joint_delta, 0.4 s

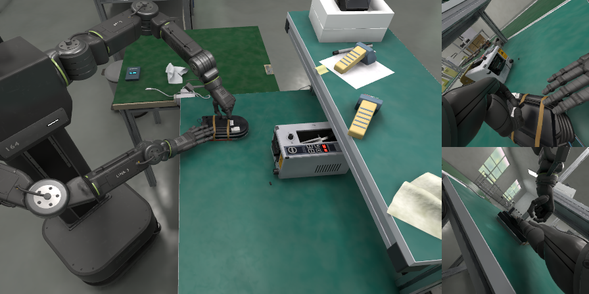R joints 55 -19 -94 64 30 -19 29, 367 373 -6, 11 48 -87, 19 85 49, 24, tips 47 87 63, 23 120 82, 4 128 87, -15 122 82, -33 104 71. L joints 89 105 -101 113 78 -42 13, 404 486 75, 0 -1 -100, -100 0 0, 0, tips 15 -29 91, 16 -44 92, 6 -38 52, -9 -36 47, -18 -35 42. Torso joints 606. Camera 875 -66 785, -42 48 -77, 76 65 -2

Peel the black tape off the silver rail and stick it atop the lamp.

R505497493495510498499497t500500500i500498503m500498502r500500500l500500500 L489498486495490523504501t501493496i501505497r500500500l500500500
